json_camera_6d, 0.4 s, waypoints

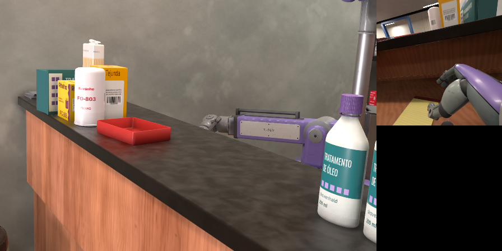R 30 117 1858, 12 76 -64, -92 -16 -36, 53, tips 15 13 122, 21 81 123, 4 81 123, -13 81 119, -28 88 105. Camera 1520, 5 -98 -19
{"arm": {"position": [0.030, 0.117, 1.858], "rotation": [0.379, -0.628, -0.680, -0.918, -0.160, -0.364], "gripper": 0.053, "thumb": [0.015, 0.013, 0.122], "index": [0.021, 0.081, 0.123], "middle": [0.004, 0.081, 0.123], "ring": [-0.013, 0.081, 0.119], "little": [-0.028, 0.088, 0.105]}}

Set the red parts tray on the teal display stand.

{"arm": {"position": [0.050, 0.029, 1.812], "rotation": [0.545, -0.571, -0.614, -0.825, -0.235, -0.514], "gripper": 0.035, "thumb": [0.015, 0.022, 0.122], "index": [0.021, 0.071, 0.123], "middle": [0.004, 0.069, 0.123], "ring": [-0.013, 0.070, 0.119], "little": [-0.028, 0.072, 0.108]}}
